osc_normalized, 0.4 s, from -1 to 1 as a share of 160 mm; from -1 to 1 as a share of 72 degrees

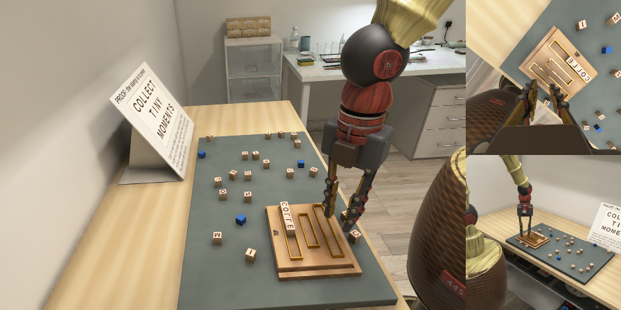R 387 -138 97, 0 0 -100, 43 -90 0, 28. Camera 703 157 472, -30 -80 -53, -93 38 -5

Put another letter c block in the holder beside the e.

[-0.188, 0.079, -0.041, 0.001, -0.001, -0.224, 0.58]
